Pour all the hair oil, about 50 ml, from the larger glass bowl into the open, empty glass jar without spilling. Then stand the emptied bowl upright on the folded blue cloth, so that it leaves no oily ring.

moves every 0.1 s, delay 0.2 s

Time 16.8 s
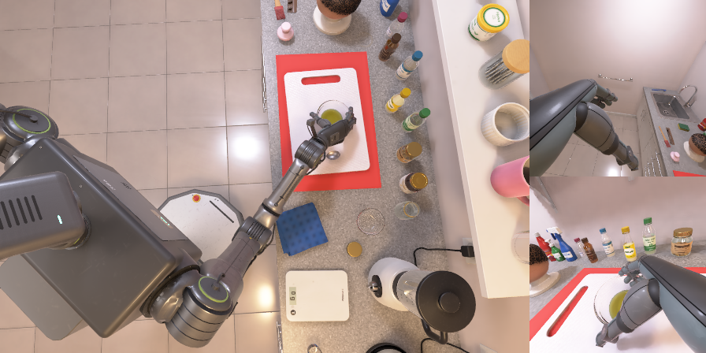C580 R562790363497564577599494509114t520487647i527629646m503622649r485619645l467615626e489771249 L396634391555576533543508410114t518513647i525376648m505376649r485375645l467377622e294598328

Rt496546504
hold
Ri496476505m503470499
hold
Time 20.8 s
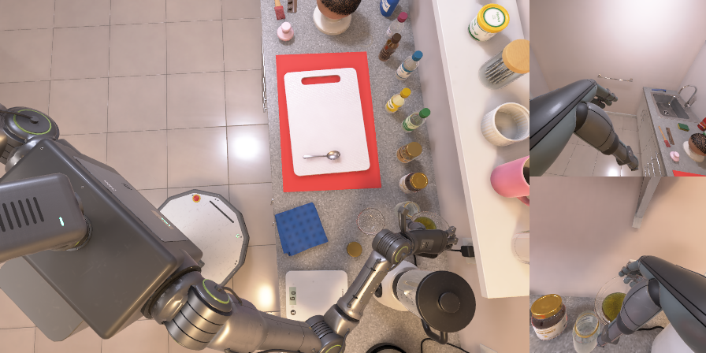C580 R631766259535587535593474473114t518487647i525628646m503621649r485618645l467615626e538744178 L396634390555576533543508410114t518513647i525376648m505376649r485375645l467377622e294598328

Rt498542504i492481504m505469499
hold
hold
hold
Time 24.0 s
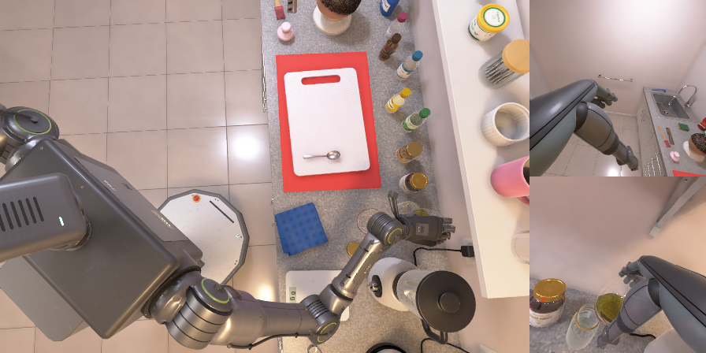C580 R630768263538592514592464485114t517486646i525628646m503621649r485618646l467615626e536750191 L396634390555576533543508410114t518513647i525376648m505376649r485375645l467377622e294598328

R498498501496500499500
hold
R498498500497500499500
R499497500
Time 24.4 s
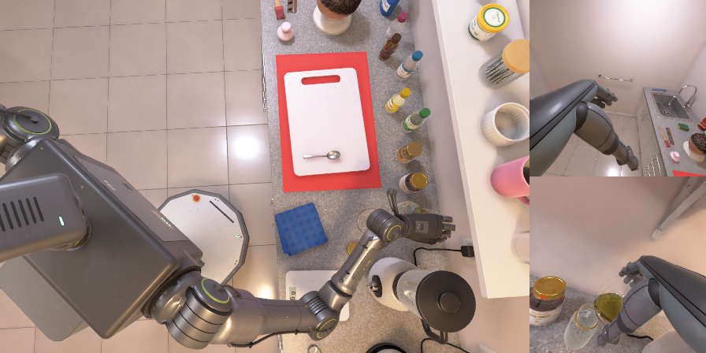C580 R630768263539592510592463486114t518487647i525629646m503621649r484618646l467615626e536751193 L396634390555576533543508410114t518513647i525376648m505376649r485375645l467377622e294598328

R499498500498500500500
R499498500498500500500
R499498500498500500500
R499497500498500500500
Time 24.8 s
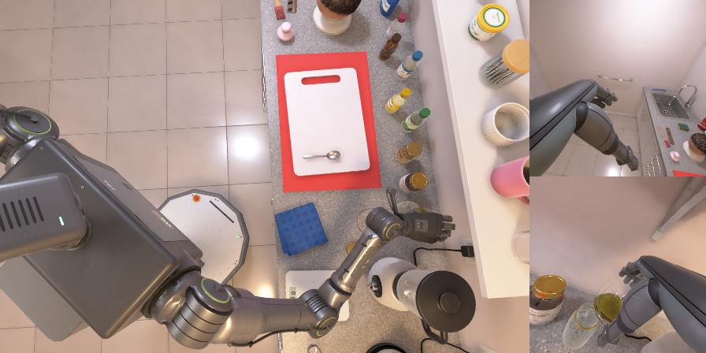C580 R630768264539592508592462487114t518487647i525629646m503621649r484618646l467615626e536752194 L396634390555576533543508410114t518513647i525376648m505376649r485375645l467377622e294598328

R498497500498500499500
R498498500498500499500
hold
R499498500498500500500
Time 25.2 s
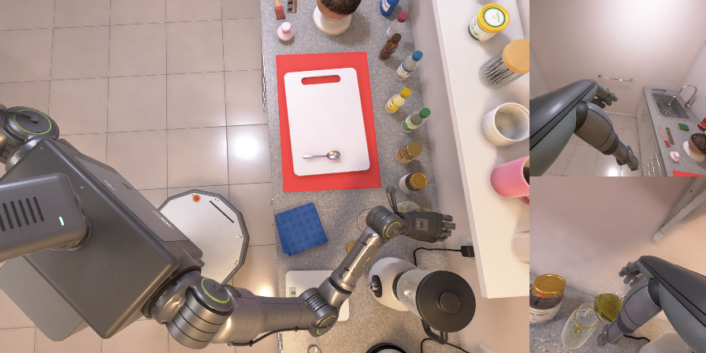C580 R630768264539592506592462488114t518487647i525629646m503621649r484618646l467615626e536752195 L396634390555576533543508410114t518513647i525376648m505376649r485375645l467377622e294598328

R499498501
hold
R499498500499500500500
hold
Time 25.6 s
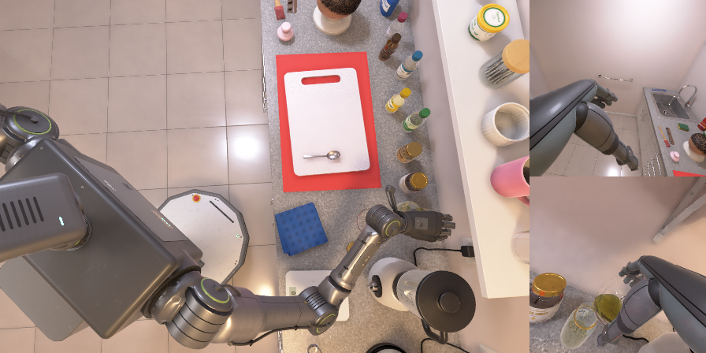C580 R630768264539592504591461489114t518487647i525629646m503621649r484618646l467615626e536752196 L396634390555576533543508410114t518513647i525376648m505376649r485375645l467377622e294598328

R498498500498500499500
R498498500
hold
R499497500499500500500
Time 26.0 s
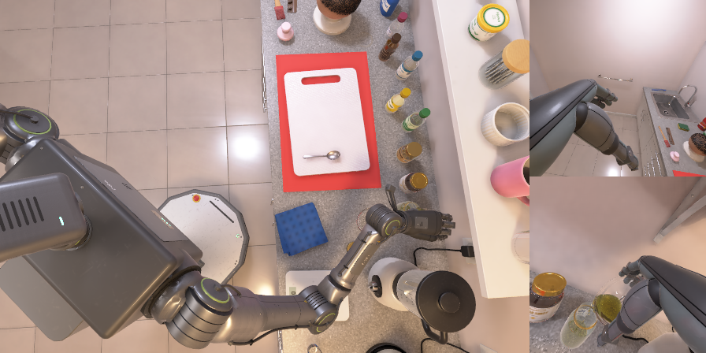C580 R630768264540592503591461489114t518487647i525629646m503621649r484618646l467615626e536752197 L396634390555576533543508410114t518513647i525376648m505376649r485375645l467377622e294598328

R499498500499500500500
hold
R499498500498500500500
hold
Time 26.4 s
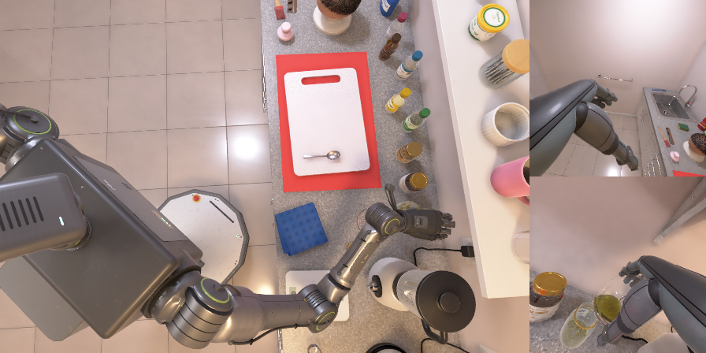C580 R630768264540592502591461490114t518487647i525629646m503621649r484618646l467615626e536753198 L396634390555576533543508410114t518513647i525376648m505376649r485375645l467377622e294598328

hold
hold
R499498500499500499500
R499498500498500499500
